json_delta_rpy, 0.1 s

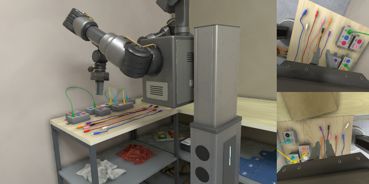R 516 -225 173, 3 -15 -99, -98 -19 0, 19. L 515 166 173, -3 15 -99, 99 17 0, 19. Base. Camera -517 761 380, 74 -64 -18, -66 -75 -5

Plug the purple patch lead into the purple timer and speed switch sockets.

{"right": {"position": {"x": 1.2, "y": -1.9, "z": -17.2}, "rotation": {"roll": -3.4, "pitch": -0.8, "yaw": 1.7}}, "left": {"position": {"x": 4.9, "y": 8.4, "z": -17.1}, "rotation": {"roll": 3.5, "pitch": 0.5, "yaw": -0.9}}}
